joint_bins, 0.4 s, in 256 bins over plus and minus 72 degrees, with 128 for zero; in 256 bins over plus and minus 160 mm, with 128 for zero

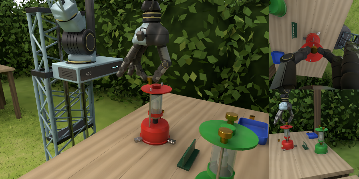R joints 74 33 76 121 -40 57 -162, 560 -120 271, 0 0 -100, -99 -10 0, 18, tips 0 -22 175, 30 108 170, 0 19 177, -30 97 176. Torso joints 569. Camera 876 -686 426, -53 79 -31, 83 56 0

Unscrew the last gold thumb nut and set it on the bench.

137 117 127 134 138 121 155 6 128 128 128 128 128 128 128 128 128 128 128 128 127
